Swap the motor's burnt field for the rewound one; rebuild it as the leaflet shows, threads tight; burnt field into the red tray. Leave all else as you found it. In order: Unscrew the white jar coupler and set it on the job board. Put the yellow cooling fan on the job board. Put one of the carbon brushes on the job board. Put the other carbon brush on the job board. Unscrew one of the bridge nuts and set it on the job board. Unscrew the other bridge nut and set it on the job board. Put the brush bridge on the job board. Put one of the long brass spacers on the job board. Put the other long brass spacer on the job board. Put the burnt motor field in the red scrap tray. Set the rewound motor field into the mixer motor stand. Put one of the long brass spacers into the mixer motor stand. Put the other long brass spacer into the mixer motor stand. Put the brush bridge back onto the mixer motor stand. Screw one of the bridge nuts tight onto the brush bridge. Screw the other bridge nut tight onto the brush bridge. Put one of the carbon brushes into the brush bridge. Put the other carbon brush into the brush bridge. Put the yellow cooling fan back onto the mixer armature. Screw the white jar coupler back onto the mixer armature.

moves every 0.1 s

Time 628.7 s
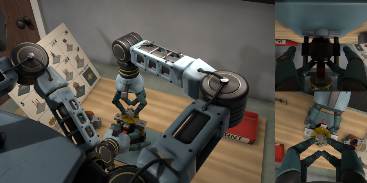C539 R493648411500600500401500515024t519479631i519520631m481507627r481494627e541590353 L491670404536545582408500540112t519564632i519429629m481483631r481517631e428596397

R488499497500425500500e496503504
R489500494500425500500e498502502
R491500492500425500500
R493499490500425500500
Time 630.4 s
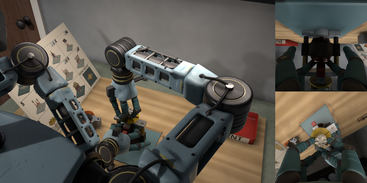C539 R488648404499600500552500415027t519478631i519521632m481508627r481494627e543593351 L491670404536545582408500540112t519564632i519429629m481483631r481517631e428596397

R497500507500547500500t500496500i500504500m500504500r500496500
R497500510500564499500t500492500i500508500m500513502r500485502
R498500511500571499500t500494500i500508499m500515503r500483503e493497506
R501500511500574500500t500498500i500504499m500514503r500485503e494496505
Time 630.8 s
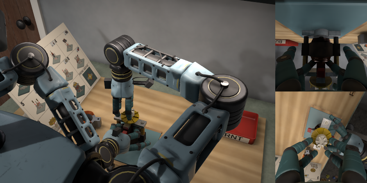C539 R488648408500600500483500401041t519471631i519528631m481519629r481481629e542593353 L491670404536545582408500540112t519564632i519429629m481483631r481517631e428596397

R503500511500574500500m500510502r500490502e495493503
R506500510500575500500t499501500i500499500r500494501
R508500508500575500500m500504501
R509499506500575500500
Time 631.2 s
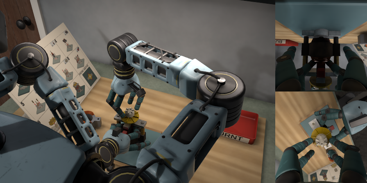C539 R490648411500600500414500450040t518472631i519528631m481527631r481473631e541591354 L491670404536545582408500540112t519564632i519429629m481483631r481517631e428597397

R511500503500575500500e503496497
R511500501500575499500r500499500
R512500499500575499500
R511500496500575500500
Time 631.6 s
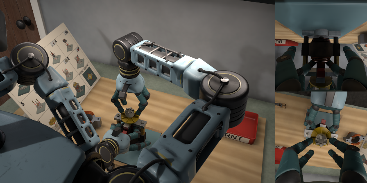C539 R493648411500600500403500523040t518472631i519528631m481528631r481473631e542590353 L491670404536545582408500540112t519564632i519429629m481483631r481517631e428596397

R509500494500574500500e507495492
R508500491500574500500e507495492
R506499490500575500500e506492492
R503499489500575500500
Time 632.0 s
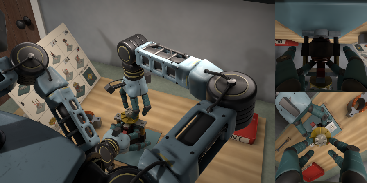C539 R497648408500600500465500594040t518472631i519528631m481528631r481472631e544588350 L491670404536545582408500540112t519564632i519429629m481483631r481517631e428596397

R501500488500575500500
R499500488500575500500
R496500489500575500500e503494495
R494500490500575500500e501493497
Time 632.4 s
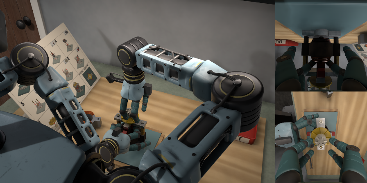C539 R496648405500600500550500587040t518472631i519528631m481528631r481472631e546587347 L491670404536545582408500540112t519564632i519429629m481483631r481517631e428596397

R492500491500575500500e499490498
R490500493500575500500
R488499495500575500500
R487499498500575500500
